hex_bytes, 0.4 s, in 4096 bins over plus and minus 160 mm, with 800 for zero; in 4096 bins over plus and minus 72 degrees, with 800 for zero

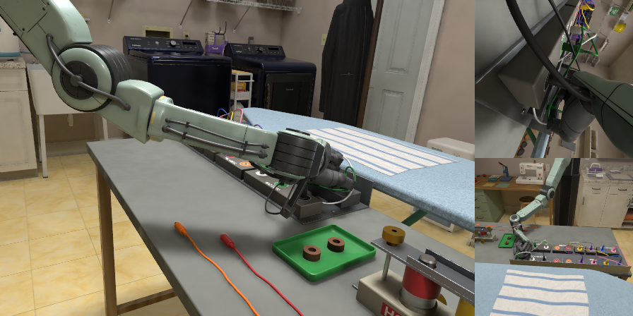R 257 279 737, 87 42 27, -28 -4 96, 0, tips 21 43 129, 24 66 132, 8 54 77, -14 52 68. Base. Camera 329, 2 31 95, 100 -6 0

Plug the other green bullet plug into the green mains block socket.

80E804804800800800BE37DF5FB8907A59FF8958007F48778047E6875800800800
